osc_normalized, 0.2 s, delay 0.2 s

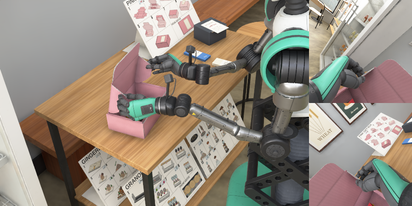R 561 -17 170, 96 23 -16, 24 -97 0, 0, tips 15 37 124, 22 52 126, 4 52 124, -12 53 121, -27 52 109. L 604 194 170, 79 -59 -18, -60 -80 -1, 0, tips 15 -38 124, 21 -52 125, 4 -53 126, -13 -56 120, -27 -49 108. Base. Camera 177 1270 1040, 22 -75 -62, -97 -23 -6

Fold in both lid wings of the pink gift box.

[-0.077, -0.006, -0.125, -0.008, 0.002, 0.029, 1.00, 0.000, 0.000, 0.000, 0.000, 0.000, 0.000, 0.000, 0.000, 0.000, 0.000, 0.000, 0.000, 0.000, 0.000, 0.000, -0.074, 0.036, -0.124, -0.007, 0.009, -0.031, 1.00, -0.003, 0.004, 0.006, 0.000, 0.013, -0.005, 0.000, 0.000, 0.000, 0.000, 0.000, 0.000, 0.000, 0.000, 0.000, 0.000, 0.000, 0.000]
